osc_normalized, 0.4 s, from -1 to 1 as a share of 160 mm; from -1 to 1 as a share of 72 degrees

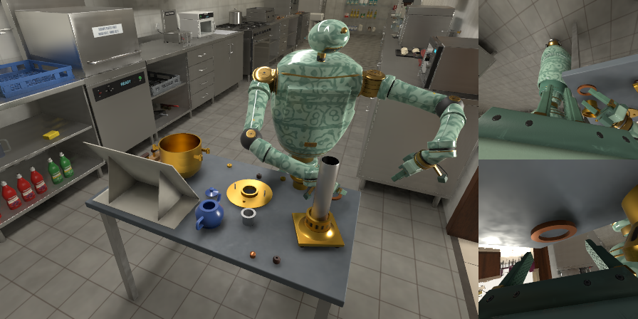R 373 77 43, -54 58 -61, -73 -69 0, 102. L 433 299 147, -43 -27 -86, 54 -84 -1, 21. Base. Camera 1390 -265 788, -85 -6 -52, -7 100 0

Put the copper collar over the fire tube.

[-0.003, 0.007, -0.138, 0.000, 0.000, 0.000, -0.85, 0.000, 0.000, 0.000, 0.000, 0.000, 0.000, 0.62, 0.000, 0.000, 0.000]
